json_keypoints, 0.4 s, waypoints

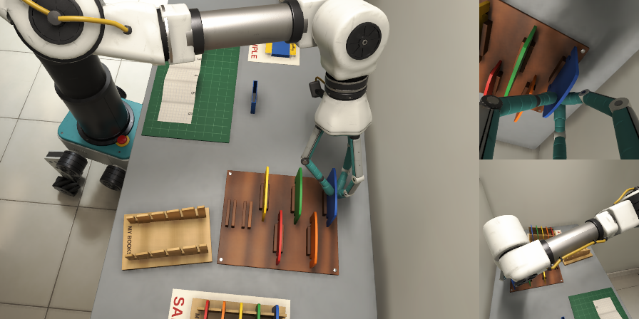R 748 -218 77, 25 -35 -90, 95 24 17, 0, tips 0 -9 199, 4 3 198, -4 3 199. Base. Camera 649 -512 698, -13 42 -90, 94 33 2
{"arm": {"points": [717.5, -175.4, 184.6, 738.1, -220.4, 74.8, 757.4, -215.5, 78.3], "thumb": [0.0, -8.8, 198.6], "index": [4.4, 3.3, 198.2], "middle": [-3.9, 3.4, 198.9]}, "base": [0.0, 0.0, 0.000]}

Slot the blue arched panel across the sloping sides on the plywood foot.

{"arm": {"points": [717.4, -175.4, 190.6, 702.5, -229.5, 74.4, 792.9, -206.4, 90.7], "thumb": [0.0, 31.2, 177.3], "index": [-42.4, -24.6, 163.7], "middle": [43.8, -25.4, 163.2]}, "base": [0.0, 0.2, 0.000]}
